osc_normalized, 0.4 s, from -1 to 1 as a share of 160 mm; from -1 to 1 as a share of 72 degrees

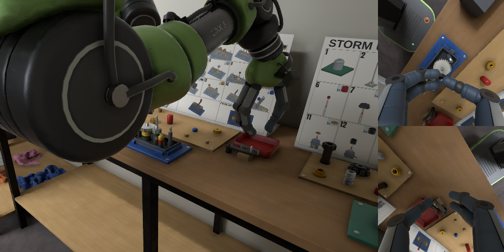R 451 -253 110, 0 0 -100, -82 58 0, 31, tips 0 -25 145, 12 23 146, -12 23 146. L 403 18 91, 0 0 -100, 85 53 0, 4, tips 0 11 129, 12 -10 130, -12 -10 131. Base. Camera -50 -405 302, 78 51 -37, 56 -82 5

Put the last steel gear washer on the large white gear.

[0.002, 0.001, -0.001, 0.000, 0.000, 0.000, 0.51, 0.000, 0.000, 0.000, 0.000, 0.000, 0.000, 0.000, 0.000, 0.000, 0.000, 0.000, -0.003, 0.000, 0.000, 0.000, 0.96, 0.000, 0.000, 0.000, 0.000, 0.000, 0.000, 0.000, 0.005, -0.008, 0.000, 0.000, 0.000]
